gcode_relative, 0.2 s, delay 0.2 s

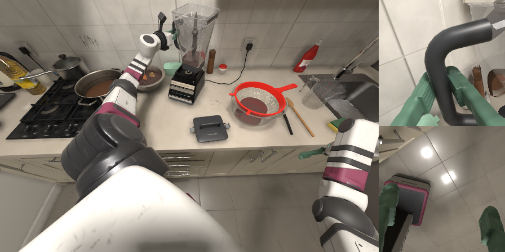R 564 -210 90, 0 0 -100, 0 -100 0, 100. L 613 618 330, 97 23 -6, 23 -97 7, 10. Camera 106 52 582, 42 39 -82, 68 -73 0

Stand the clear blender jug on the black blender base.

T1 G91 G1 X0.0 Y-0.1 Z0.0
T2 G91 G1 X-6.4 Y11.7 Z-6.0 A-0.3 B0.2 C2.0 S1.1
